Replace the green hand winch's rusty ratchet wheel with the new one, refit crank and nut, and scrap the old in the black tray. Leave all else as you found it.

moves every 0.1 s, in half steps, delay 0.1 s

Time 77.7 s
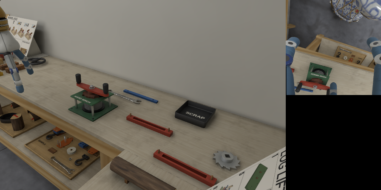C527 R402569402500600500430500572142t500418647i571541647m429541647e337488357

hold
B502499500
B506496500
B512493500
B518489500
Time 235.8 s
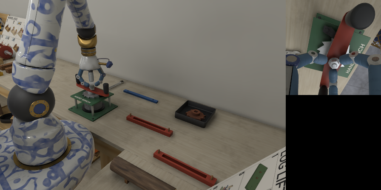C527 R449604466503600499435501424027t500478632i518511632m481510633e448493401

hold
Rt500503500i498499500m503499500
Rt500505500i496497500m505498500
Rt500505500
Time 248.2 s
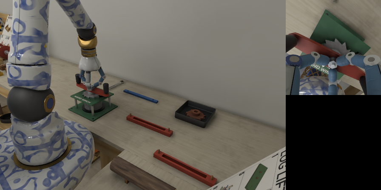C527 R449604466501600502586500449021t500482632i514508632m481510634e435492402

Rm501501499
hold
hold
hold
R500496500
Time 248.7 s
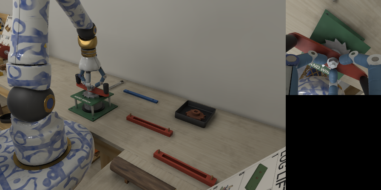C527 R449604466501600502586500449027t500478632i518511632m481511633e435492402

R500490500
R500476500
R500458500
R500440500
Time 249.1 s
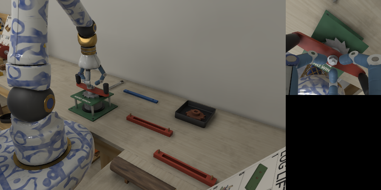C527 R449599466501600502586500449027t500478632i518511632m481511633e434491399

R500432500
R500436500
R500454500
R500474500
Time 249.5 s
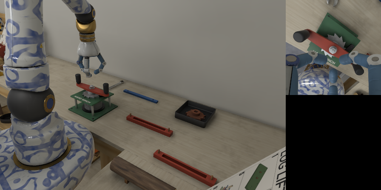C527 R449587466501600502586501449027t500478632i518511632m481511633e433489393

R500488500
hold
R500500500
hold
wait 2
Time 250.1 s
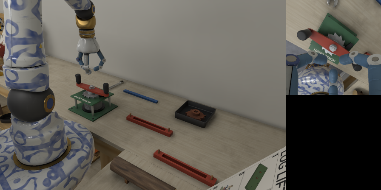C527 R449585466501600502586500449027t500478632i518511632m481511633e433489392

R500502500
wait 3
Rt500499502i501501502m499500501
Rt500489509i510506509m491505508
Rt500468516i528516516m472516516
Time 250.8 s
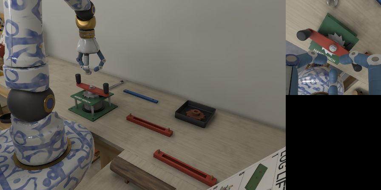C527 R449586466501600502586500449032t500476635i520512635m479512635e433489392

Rt500453514i540523514m461523514
Rt500456506i543524505m458525505
Rt500473499
Rt500485497m485509497
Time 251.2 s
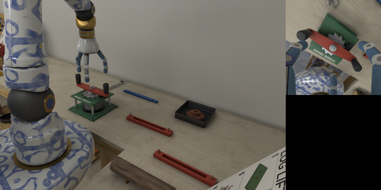C527 R449586466501600502586500449135t500425649i566538648m434538648e433489392

Ri505503498
Rt500496499m498501499
hold
R502498504t500509500i496498500m504497500
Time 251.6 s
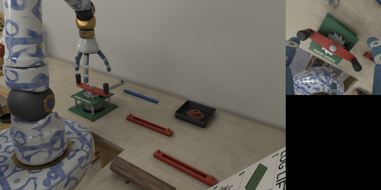C527 R449586466501600502586500449142t500418647i571541647m429541647e433489392

R503498510t500513500i491495500m508495500
R506498517i490494500m510494500
R510496531500502500500t500508500i490495500m509495500
R513496543t500505500i490495500m509495500
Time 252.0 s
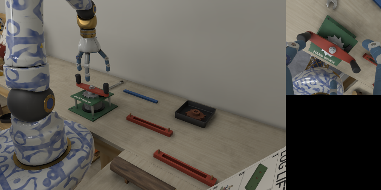C527 R450585470501600502586500449122t500432647i560535647m440535647e434490396

R514498551t500505500i490494500m510494500
R514500553500502500500t500505500i490494500m509494500
R514500553t500506500i490494500m509495500
R516500552t500507500i490494500m510495500
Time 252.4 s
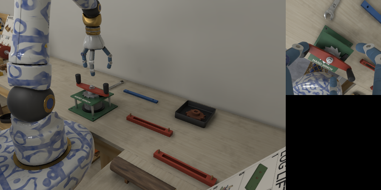C527 R453585480501600501585500447100t500438647i548528647m450528647e436493406

R516500552t500507500i490494500m510495500
R516500552500502500500t500508500i490494500m510494500
R514500553t500508500i490494500m510494500
R514500553t500508500i495497500m505497500
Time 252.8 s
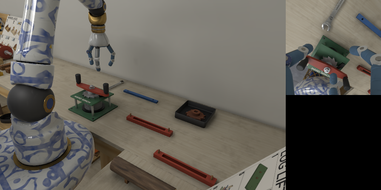C527 R456585492500600500585500447076t500448647i537521647m462522647e438498416

R514500553502502500500t500508500i496498500m505497500
R516500551t500511500m504498500
R516500551t500503499i494497499m506497499
R516504551500502500500t500501500i499499500m501499500
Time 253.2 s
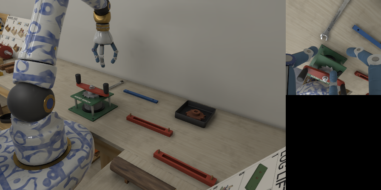C527 R460585502500600501584500446062t500458647i533519647m467519647e440504425

R513512547t500504500m500499500
R511522541t500508499i494496498m506496498
R510532533502502500500t500501500i501501500m499500500
R509542529t500501500m499501500
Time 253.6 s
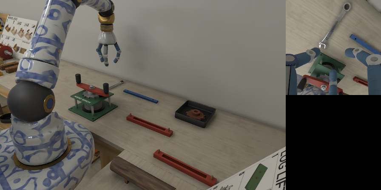C527 R462589511500600500583500445053t500463646i529517646m471517646e443511433

R507546525
R507548523500502500500i502501500
R507548523
R507550523
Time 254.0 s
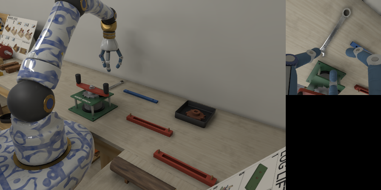C527 R464599517500600500583500444059t500462647i532519646m468519646e444518440

R507548523
R506546521500502500500
R506546521
R504540520
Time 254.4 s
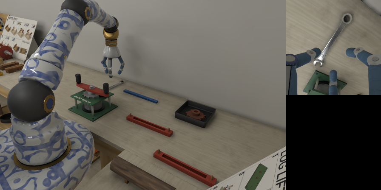C527 R465610521500600500582500443059t500462647i533519646m468519646e445526445

R504528514
R503516508
hold
hold
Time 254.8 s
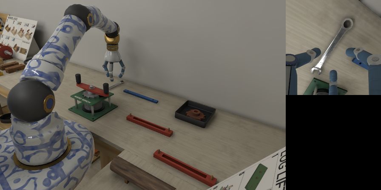C527 R466614523500600500582500443059t500462647i533519646m468519646e446529447

hold
hold
R495506494500502502500t500502500i499499500m501499500
R490516487t500508500i494497500m504498500
R486530480500502500500t500505500i491495500
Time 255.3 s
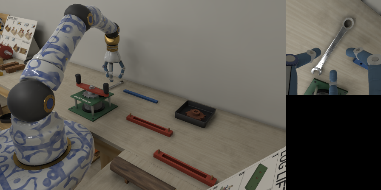C527 R465615522499600500582501442055t500465647i531518646m469518646e446528447

R481540474500502500500t500505500i496498500m504498500
R486542480500502500500t500505500i496498500m504498500
R492540487i498499500m504498500
R495532494t500501500i500499500m501499500
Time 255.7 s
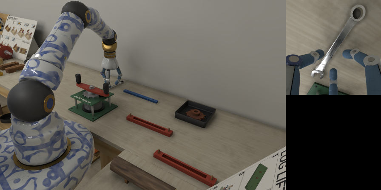C527 R462624518500600500581500441043t500472647i525515646m474515646e444527446

R498518498t500504499i495497499m505497499
R500506500t500501500i499499500m501499500
Rt500503499i497499499m503498499
R500500500t500499501i501501501m500500501
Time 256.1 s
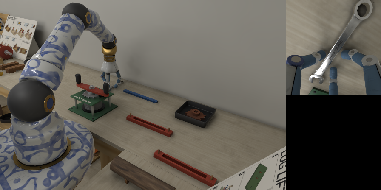C527 R462626518500600500581500441039t500473647i524514647m476514647e444528447

Rt500499500
hold
R500502500
R500506500
R500506500
R500500500
hold
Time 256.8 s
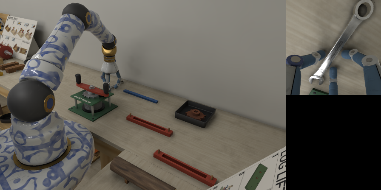C527 R462627518500600500581500441039t500473646i524514646m476514647e444528447

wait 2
Ri500500499
hold
Rt500501500i498498499m502499499
Rt500504500i497498500m505497499
Rm505497500
Rt500504500i497498500
Rt500504500i497498500m504498500
Rt500504500i497498500m504497500
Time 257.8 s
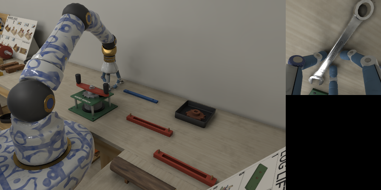C527 R462627518500600500581500441030t500477646i520512646m481511647e444528447

Rt500502500i497498500m504497500
Rt500499500i497498500m504498500
Ri496498501m505497500
Rm505497500
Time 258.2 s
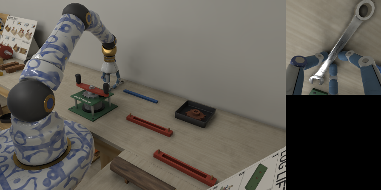C527 R462627518500600500581500441023t500478647i517510646m485509647e444528447

Ri496498500m505497500
Ri495497500m505497500
Ri495497499m506496499
R500500500i495497500m506496499
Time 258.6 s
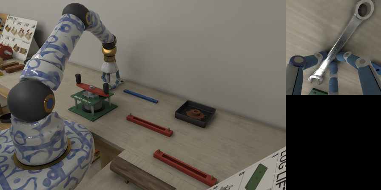C527 R462627518500600500581500441017t500477647i513508647m489507648e444528447

Ri495497500m506496499
Ri495497500
Ri495496499
Rt500503499i497498498m503497498
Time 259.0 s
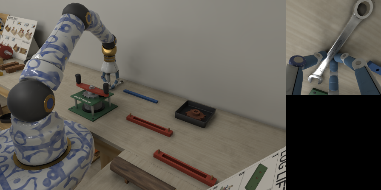C527 R462627518500600500581500441011t500476647i508505648m494505648e444528447

Rt500507498i492495495m508494495
hold
Rt500507497
hold
R500500500t500506498i492496495m509495495
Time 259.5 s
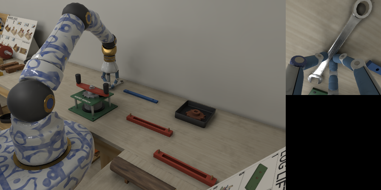C527 R462627518500600500581501441006t500481645i507503646m495503647e444528447

Ri491495495m510494494
Rt500506498i489495494m511494493
R500498500i488494493m512493492
Rt500507497i487493492m513492491
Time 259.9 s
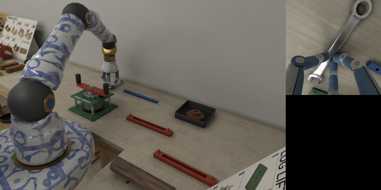C527 R462626518499600500581501441005t500481645i507503646m495503647e444528447

R500498500t500508497i487493491m514492490
R500496500i486493491
hold
R500494500
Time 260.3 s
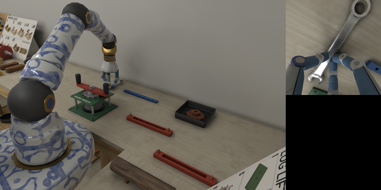C527 R462626518500600500581500441005t500481646i506502646m495502646e444528447

R500490500
R500486500
hold
R500494498
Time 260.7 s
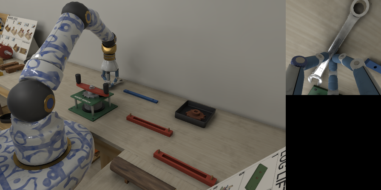C527 R462624518500600500581500441004t500481646i506502646m495502646e444527446

hold
R500498500
Rt500510495i485493490m515492490
R500496500t500517491i478489483m523488482
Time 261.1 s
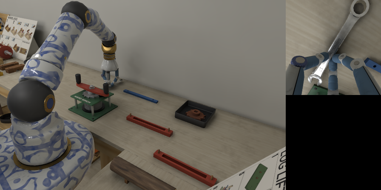C527 R462624518500600500581500441004t500481646i506502646m495502646e444527446

R500490500t500519490i475487480m525486479
R500482498m526486479
R500472498t500520489i474487479m526486478
R500456496
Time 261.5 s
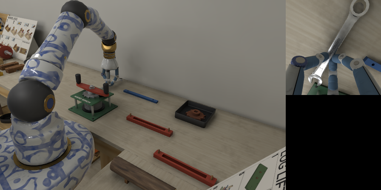C527 R462621518500600500581500441004t500481646i506501646m496501646e444525445

R499438494
R500420482500498502500
R499406470502496504500
R497402454502496504500
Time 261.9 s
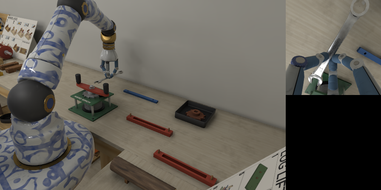C527 R461605515498600501582502442004t500481646i506501646m496501646e443517439

R497406440503494506500
R496418428503492508500
R497432418503492508500
R495456406505490509500
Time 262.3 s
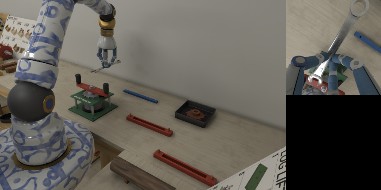C527 R460588500494600504584507447004t500481646i506501646m496501646e442503423

R494478394505488509500
R493492386505488511500
R491498386503488512500
R493500390503488512500
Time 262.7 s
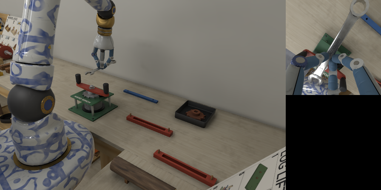C527 R458585478486599508588516455004t500481646i506501646m496501646e440492403

R494502396503490512500
R496502416501492508500
R498502444501494506500
R499502474
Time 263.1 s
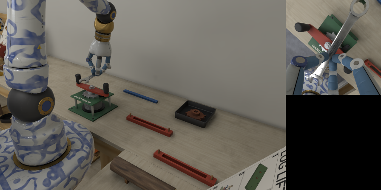C527 R457585461480597510589523461004t500481646i506501646m496501646e436489390

R501500490
hold
hold
R501502510
R503506522
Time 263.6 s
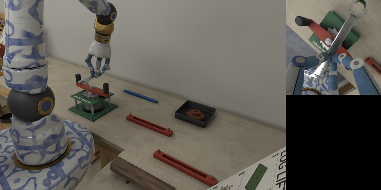C527 R457586460479597509589523461004t500481646i506501646m496501646e436489390

R505512542
R507518560
R508522572
R507522576
